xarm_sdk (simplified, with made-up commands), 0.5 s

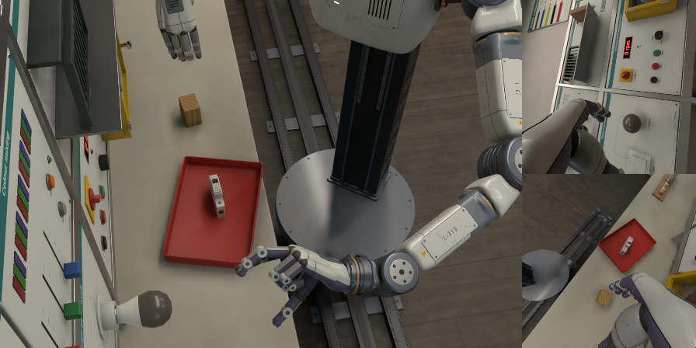R 293 -326 248, -43 -19 -88, 67 59 -45, 96, tips 15 -12 123, 21 106 124, 4 106 125, -13 107 122, -28 104 102. L 769 104 241, 85 -46 -25, 20 72 -66, 92, tips 15 7 124, 24 -101 125, 6 -100 125, -10 -41 66, -22 -39 60. Base. Camera 1193 330 1225, -52 -28 -81, -47 88 0
right.set_servo_cartesian([293.2, -326.2, 248.2, -152.8, -7.3, 127.4])
right.set_gripper_position(850)
right.move_thumb(14.9, -12.0, 123.1)
right.move_index(21.1, 105.7, 124.2)
right.move_middle(3.9, 106.3, 125.3)
right.move_ring(-12.5, 106.7, 121.6)
right.move_little(-28.1, 104.4, 102.2)
left.set_servo_cartesian([769.0, 104.2, 240.7, -110.4, 44.9, -133.0])
left.set_gripper_position(814)
left.move_thumb(15.1, 6.6, 124.4)
left.move_index(23.9, -100.5, 125.3)
left.move_middle(6.1, -100.2, 125.3)
left.move_ring(-10.1, -40.5, 66.4)
left.move_little(-21.7, -39.0, 59.9)
base.move(0.0, 0.0, 0.0)

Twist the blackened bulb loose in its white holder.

right.set_servo_cartesian([291.0, -326.4, 249.0, -152.8, -7.2, 127.4])
left.set_servo_cartesian([766.2, 104.3, 242.7, -110.2, 45.0, -132.8])
left.set_gripper_position(815)
left.move_thumb(15.1, 7.3, 124.0)
left.move_index(23.9, -100.4, 125.4)
left.move_middle(6.0, -100.2, 125.3)
left.move_ring(-10.2, -40.6, 66.5)
left.move_little(-20.9, -39.0, 60.6)
base.move(56.5, 43.1, -9.1)
